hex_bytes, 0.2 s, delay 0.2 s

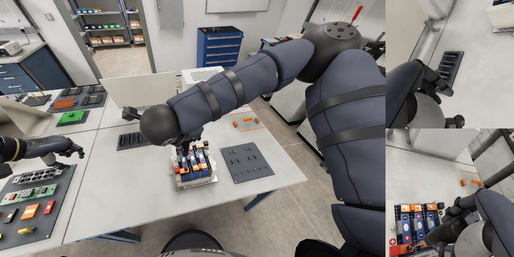R -28 371 268, -1 100 0, 42 1 91, 26, tips 15 26 124, 24 68 125, 6 67 125, -10 43 56, -22 42 51. L -418 432 238, 0 100 0, -53 0 -85, 19, tips 15 -23 125, 16 -70 125, 6 -43 74, -10 -40 66, -21 -39 59. Base. Camera 675, 0 74 67, 100 0 0

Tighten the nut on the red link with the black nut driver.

8027F27FD7F87E7B81E0B800800800800800800800800800800800800800800800800800800800800800CE6800800800800800800800800800800800800800800800800800800
